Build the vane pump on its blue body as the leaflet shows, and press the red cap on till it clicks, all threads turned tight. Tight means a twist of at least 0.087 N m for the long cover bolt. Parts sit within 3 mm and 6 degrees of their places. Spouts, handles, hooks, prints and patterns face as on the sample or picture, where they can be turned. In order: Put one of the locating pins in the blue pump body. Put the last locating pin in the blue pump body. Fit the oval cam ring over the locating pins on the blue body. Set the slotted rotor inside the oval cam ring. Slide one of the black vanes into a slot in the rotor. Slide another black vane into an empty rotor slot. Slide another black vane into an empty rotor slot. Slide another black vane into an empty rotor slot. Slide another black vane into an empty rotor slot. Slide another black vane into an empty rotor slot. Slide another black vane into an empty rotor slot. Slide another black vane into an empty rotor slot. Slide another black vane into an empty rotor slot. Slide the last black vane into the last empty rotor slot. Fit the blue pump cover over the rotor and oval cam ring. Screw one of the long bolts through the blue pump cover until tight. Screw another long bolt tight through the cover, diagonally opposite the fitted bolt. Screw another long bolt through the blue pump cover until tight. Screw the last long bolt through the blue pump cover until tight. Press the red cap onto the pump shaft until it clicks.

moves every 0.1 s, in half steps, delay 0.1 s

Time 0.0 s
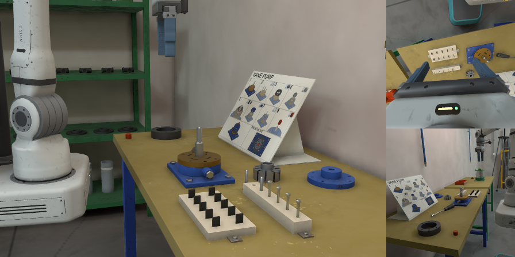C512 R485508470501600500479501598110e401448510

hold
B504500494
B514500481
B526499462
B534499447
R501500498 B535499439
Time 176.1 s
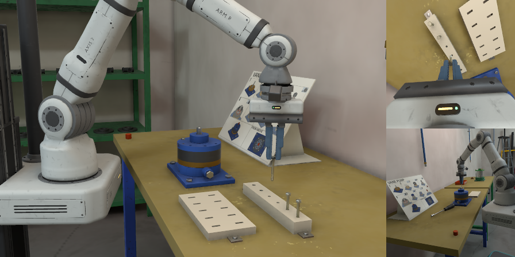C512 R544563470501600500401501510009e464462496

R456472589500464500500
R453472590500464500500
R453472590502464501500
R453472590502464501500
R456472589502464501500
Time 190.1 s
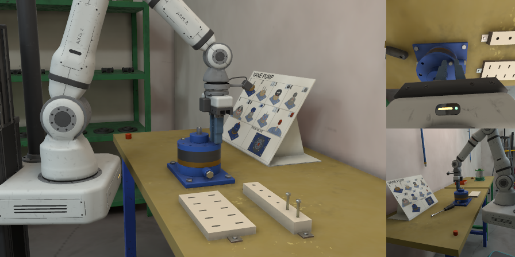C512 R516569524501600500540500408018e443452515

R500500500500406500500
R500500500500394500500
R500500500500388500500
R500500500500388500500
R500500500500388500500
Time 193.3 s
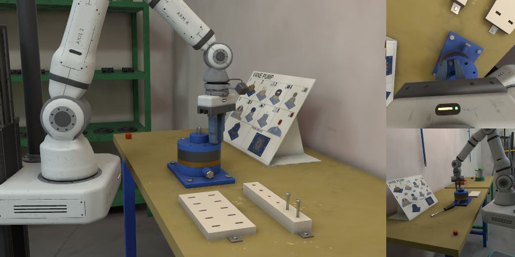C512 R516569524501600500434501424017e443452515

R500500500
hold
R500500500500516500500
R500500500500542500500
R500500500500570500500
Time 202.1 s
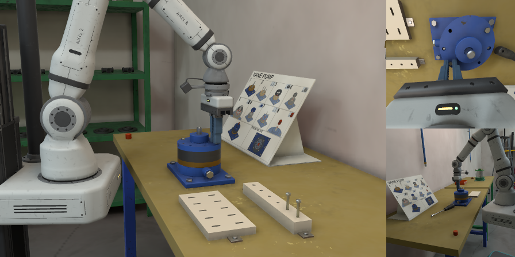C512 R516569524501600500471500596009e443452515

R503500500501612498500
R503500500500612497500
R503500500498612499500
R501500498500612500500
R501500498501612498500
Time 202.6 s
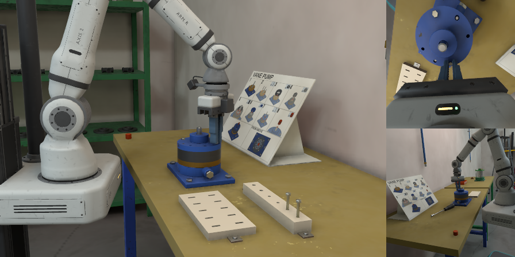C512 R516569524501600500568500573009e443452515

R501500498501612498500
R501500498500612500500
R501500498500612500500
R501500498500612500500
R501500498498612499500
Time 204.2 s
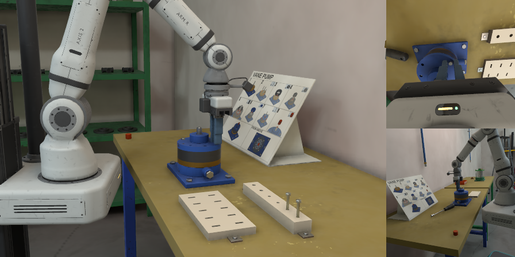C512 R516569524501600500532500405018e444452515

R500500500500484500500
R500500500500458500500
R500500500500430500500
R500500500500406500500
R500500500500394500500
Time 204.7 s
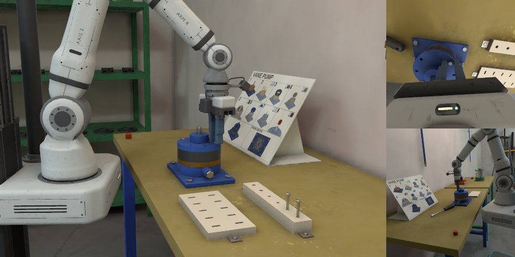C512 R516569524501600500551500414018e444452515

R500500500500390500500
R500500500500388500500
R500500500500388500500
R500498500500388500500
R500498500500388500500
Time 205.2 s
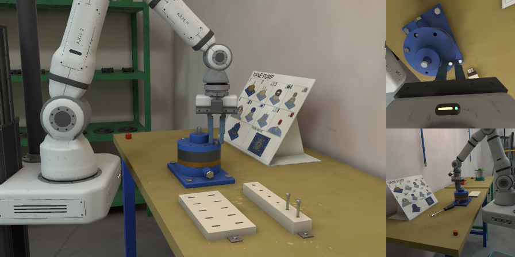C512 R516569524501600500600499506018e444452515

R500500500500388500500
R500500500500388500500
R500500500500388500500
R500500500500388500500
R500500500497388500500
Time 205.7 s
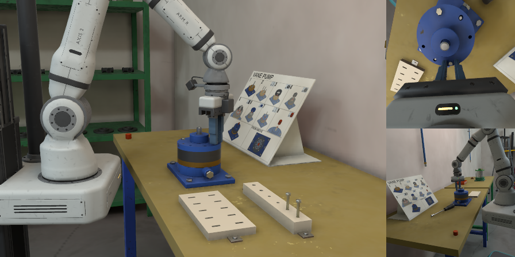C512 R516569524501600500545499589018e443452515

R500500500497388500500
R500500500500388500500
R500500500500388500500
R500498500500388500500
R500498500500388500500
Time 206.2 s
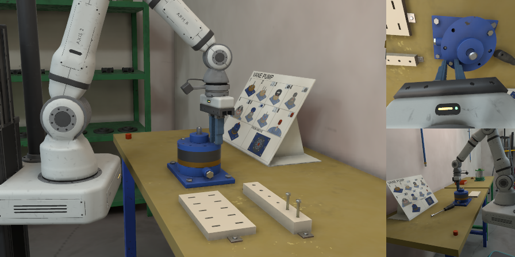C512 R516570524501600500455501589018e444452515

R500500500500388500500
R500500500499388502500
R500500500499388502500
R500500500500388500500
R498500499500388500500
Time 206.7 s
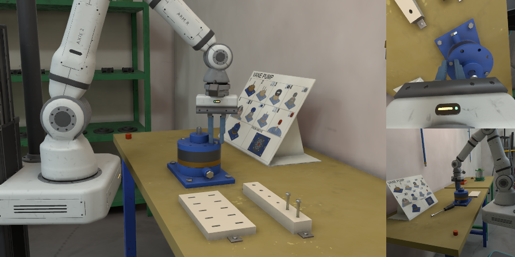C512 R516569524501600500400501496018e444452515

R500498500500388500500
R500500500500414500500
R500500500500458500500
hold
hold
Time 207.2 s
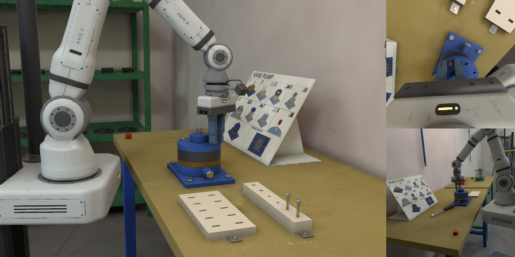C512 R516569524501600500434501425018e444452515

hold
R500500500500500500482
hold
hold
hold
hold
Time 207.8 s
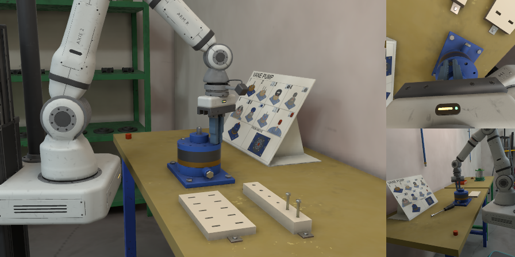C512 R516569524501600500434500425009e444452515

hold
R500500500500514500500
R500500500501538498500
R500500500501566498500
R500500500500590500500
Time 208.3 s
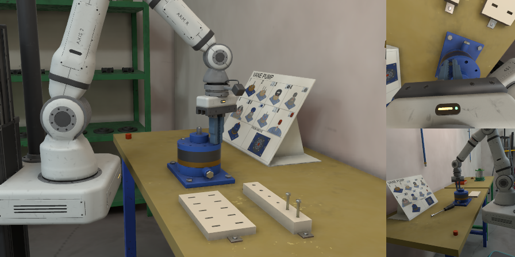C512 R516569524501600500421501439009e444452515

R500500500500602500500
R500498500500604500500
R500498500500604500500
R502498501500606500500
R502498501500606500500
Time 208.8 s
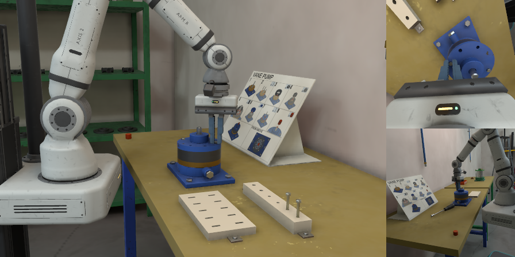C512 R516569524501600500404501528009e443452515

R502498501500606500500
R502498501501606498500
R502498501501606498500
R503498500501606498500
R503498500500606500500
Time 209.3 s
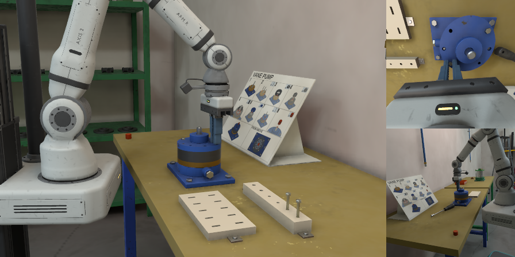C512 R516570524501600500470500595009e444452515

R503498500500606500500
R503498500501606498500
R503498500500606497500
R501498498498606499500
R501498498500606500500
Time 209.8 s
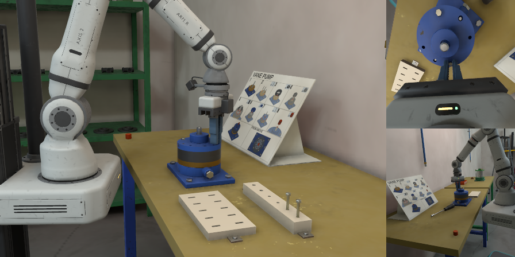C512 R516570524501600500555500584009e444452515

R501498498501606498500
R501498498501606498500
R501498498500606500500
R501498498500606500500
R501498498498606499500
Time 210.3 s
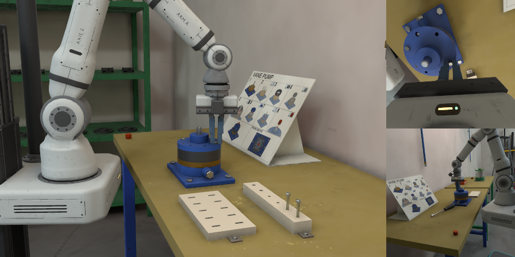C512 R516570524501600500600499491009e444452515

R501498498498604499500
R501498498500606500500
R501498498500584500500
R500498500500542500500
R501498498500512497500
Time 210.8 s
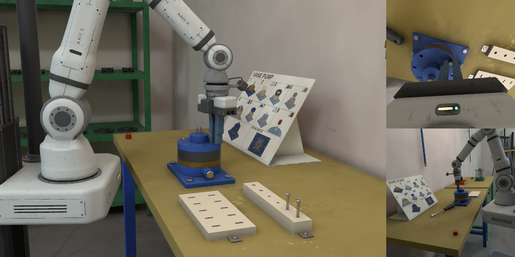C512 R516570524501600500560499420010e444452515

hold
R500498500500502500500
hold
hold
R500498500500500500510
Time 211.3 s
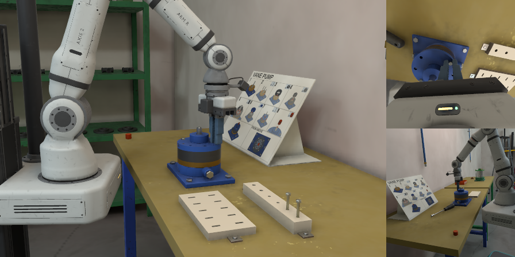C512 R516570524501600500558499418009e444452515

hold
hold
hold
R500500500500486500500
R500500500500462500500
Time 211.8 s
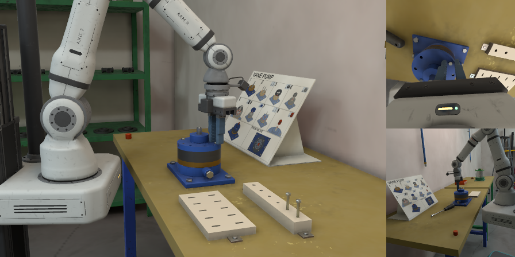C512 R516569524501600500559499419019e444452515

R498500499500436500500
R498500499500414500500
R500500500500402500500
R500500500500398500500
R500500500500398500500
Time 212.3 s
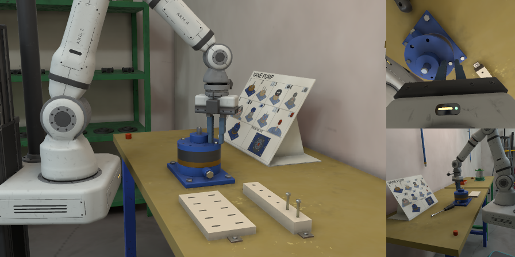C512 R516569524501600500595499468019e444452515

R500498500500398500500
R500498500500396500500
R500500500500396500500
R500500500500398500500
R500500500500398500500
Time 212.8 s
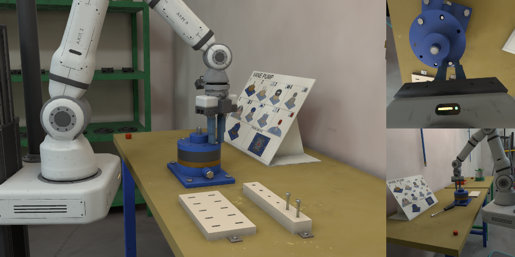C512 R516569524501600500581499559019e443452515

R500500500500398500500
R500500500497398500500
R500492500497420500500
R500476500500460500500
R504460491500484500500
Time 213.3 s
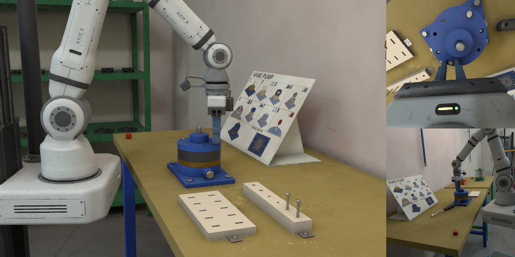C512 R516568524501600499502500600019e443452515

R510450477500488500500
R519456462500480500500
R525478446500470500500
R532496437500466500500
R533506435500464500500
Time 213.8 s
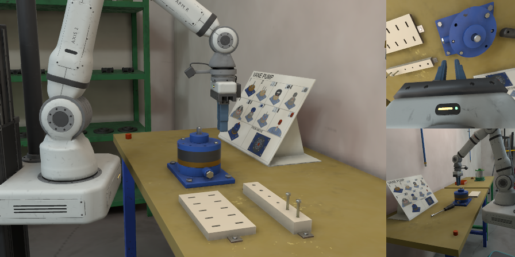C512 R520559515502600500482500598019e440451513

R532510434500464500500
R532510434499464502500
R532510434499464502500
R532510434498464499500
R532510434498464499500
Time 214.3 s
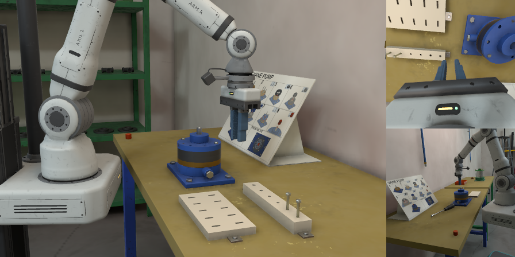C512 R529561497501600500450500587019e449454508

R532508434500462500500
R532510434500462500500
R532510434498464499500
R531510435498464499500
R531508435500464500500
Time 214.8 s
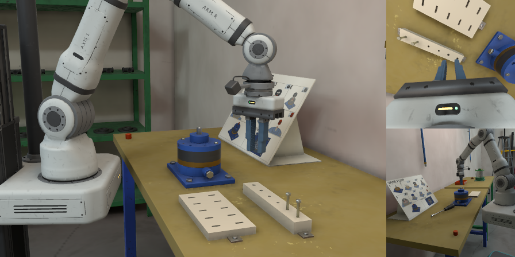C512 R538564479501600500424501565019e459458501

R532508434500464500500
R532510434498464499500
R532514434498464499500
R532518434500464500500
R529532441500468500500
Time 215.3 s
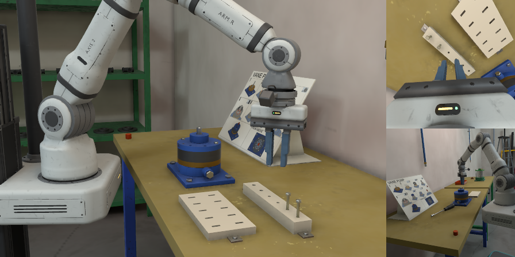C512 R546567461501600500407501536019e468465492

R522552457500476500500
R512556474498484499500
R506546489
R500528497
hold
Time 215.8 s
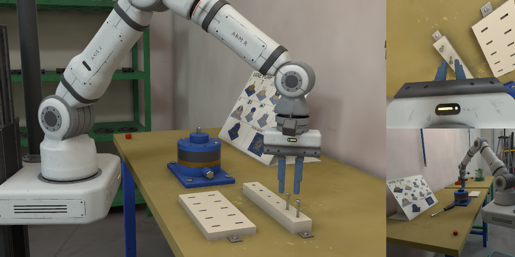C512 R551579453501600500402501520019e477473485

hold
hold
hold
R500500500500500500481
hold
hold
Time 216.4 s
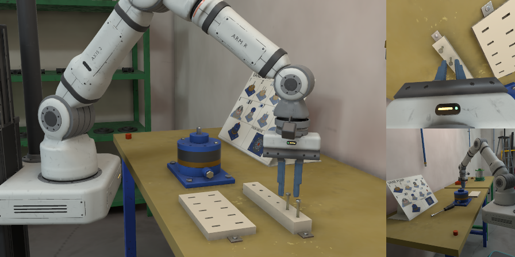C512 R551580452501600499402501520018e477473485

hold
hold
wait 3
R500484500
R499466502
R495442506500498500500
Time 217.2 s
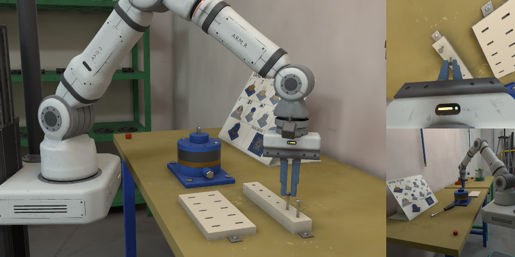C512 R551579452501600499402501520009e477473485

R489430514500494500500
R474432535500488500500
R455446557502480501500
R442460571502474501500
R437472578500472500500
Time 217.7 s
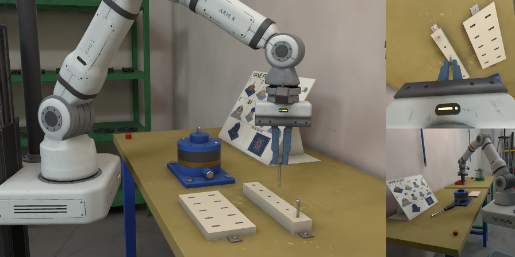C512 R545563460501600500401501511009e467464492

R435476581500472500500
R433476583502472501500
R435476581502472501500
R436476582502470501500
R436476582502470501500
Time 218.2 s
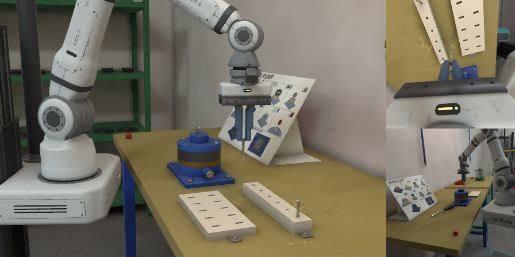C512 R528556481501600500401501485009e448454503

R435476581500470500500
R435476581500472500500
R436476582502472501500
R437480581502472501500
R441486576502472501500
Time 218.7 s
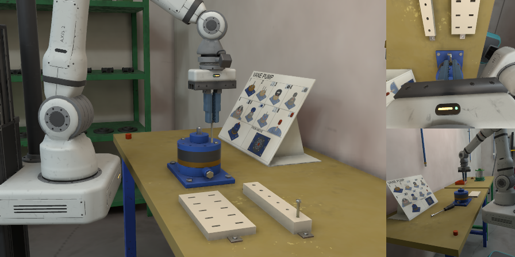C512 R510550503502600500409501459009e427449511

R451506563502478501500
R465528544502484501500
R482538524
R493532510500496500500
R498518503
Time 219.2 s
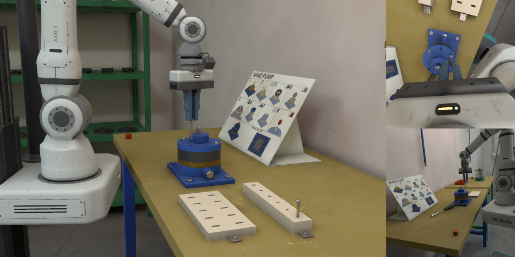C512 R499553518501600500418501443009e418448512

hold
R500500500
hold
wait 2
R500502500
R500506500
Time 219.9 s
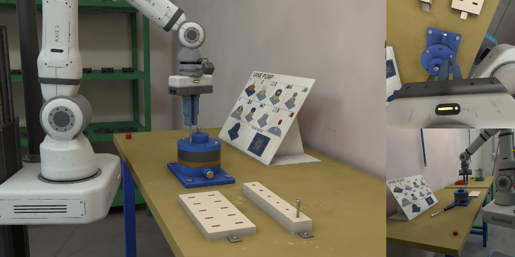C512 R499556518501600500418501443009e419448512

R500512500
R500520500
R500530500
R500536500
R500538500
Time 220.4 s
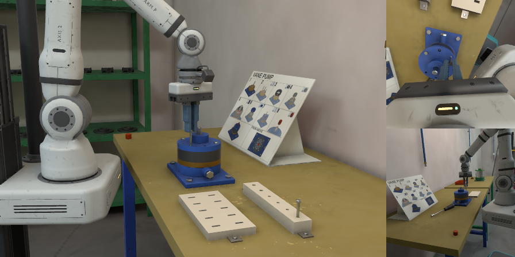C512 R499561518501600500418501443009e422448512

R500536500
R500530500
R500522500
hold
R500504500
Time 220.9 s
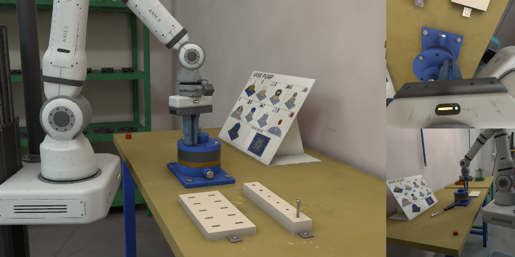C512 R499569518501600500418501443009e428449512

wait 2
R501504498500528500500
R501504498500556500500
R501504498500582500500
R501504498500598500500
R501504498500608500500
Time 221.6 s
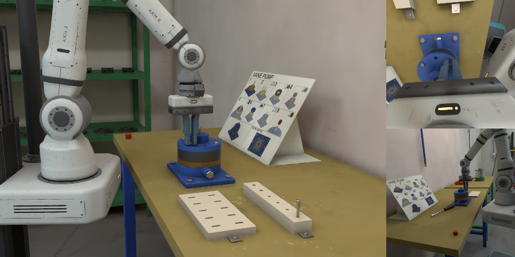C512 R499569518501600500406501467009e428449512

R503504500500610500500
R503504500500608500500
R503504500500608500500
R503504500500610500500
R503504500500610500500
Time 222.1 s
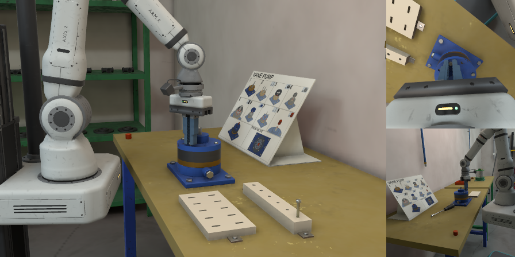C512 R498569518501600500426501567009e428449512

R503504500500608500500
R503504500500608500500
R503504500500610500500
R503504500500610500500
R503504500500610500500
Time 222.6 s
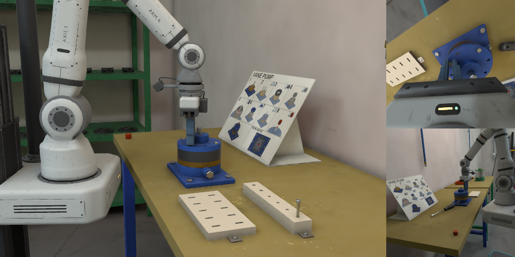C512 R498569518501600500517500599009e428449513

R503504500500608500500
R501504498500608500500
R501504498500610500500
R501504498500610500500
R501504498500608500500
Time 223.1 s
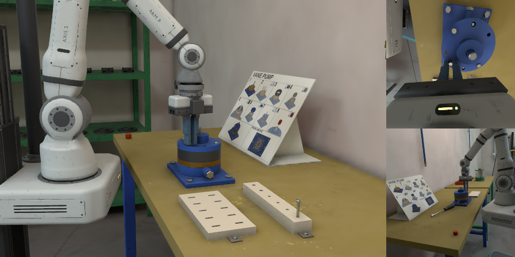C512 R498569519501600500592499539009e428449512

R501504498500608500500
R501504498500610500500
R501504498500610500500
R501504498500610500500
R501504498500608500500
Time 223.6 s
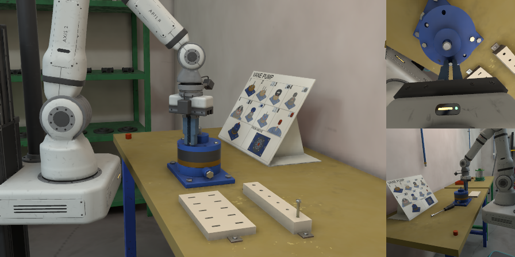C512 R499569519501600500583500444009e428449512

R501504498500602500500
R501504498500566500500
hold
hold
hold
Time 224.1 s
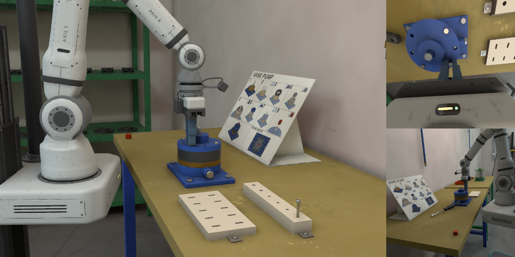C512 R499569518501600500528500404009e428449512

R501500498500500500510
R500500500500496500509
R500498500500474500500
R500498500500444500500
R500498500498416499500
R500500500498398499500
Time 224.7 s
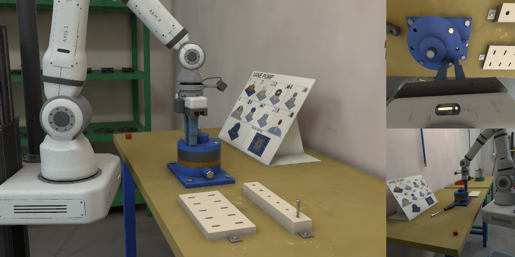C512 R499569518501600500541500409018e428449512

R500500500500390500500
R500500500500388500500
R500500500500388500500
R500500500500388500500
R500500500500388500500
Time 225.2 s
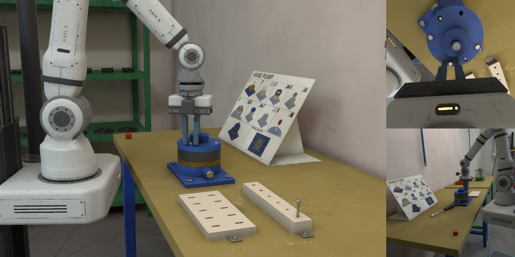C512 R499569518502600500600498492018e428449512

R500500500499388502500
R500500500499390502500
R500500500500388500500
R500500500500388500500
R498500499500388500500
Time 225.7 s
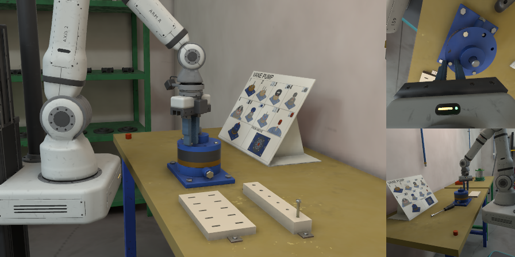C512 R499569518501600500558499582018e428449513

R500500500500388500500
R500500500500388500500
R500498500500388500500
R500500500500388500500
R500500500500388500500
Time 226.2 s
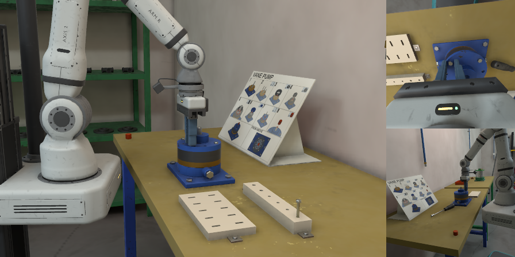C512 R499569518501600500459500591018e428449512

R500500500500388500500
R500500500498388499500
R500500500498388499500
R500500500500388500500
R501500498500388500500
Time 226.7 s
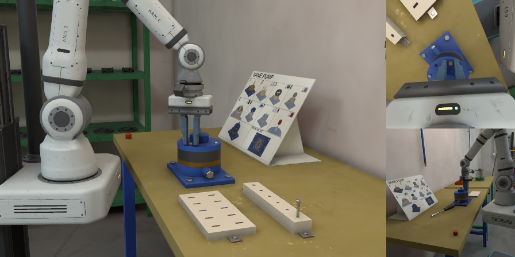C512 R499569518501600500401501511018e428449512

R501500498500388500500
R500498500500396500500
R500498500500436500500
R500500500500476500500
hold
